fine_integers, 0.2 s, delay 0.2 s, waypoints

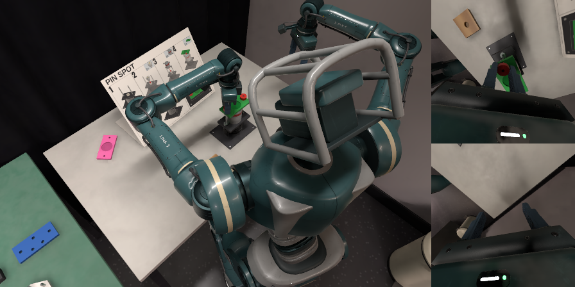R 513 -287 1027, 0 1 -100, 100 -9 0, 80. L 418 39 976, 0 1 -100, 96 -27 0, 25. Base. Camera -224 316 1767, 53 -19 -83, -34 -94 0
51285,-28672,102720,-23185,-21113,-59,7975,41781,3871,97590,-25031,-18882,-33,2450,0,0,0

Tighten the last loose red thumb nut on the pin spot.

51304,-28700,102704,-23186,-21114,-60,7975,41808,3889,97614,-30901,-5397,-72,116,3,-3,0
